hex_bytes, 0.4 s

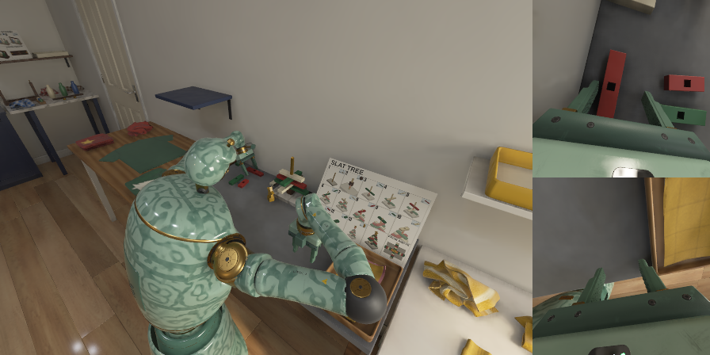R 124 687 564, 0 100 0, 75 0 -66, 59. L -98 768 1250, 38 87 -32, -64 -1 -77, 77. Base. Camera 789, -1 55 84, 100 1 0

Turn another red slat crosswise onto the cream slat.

8008008008008008007607F37FF81E8008008004DE800800800
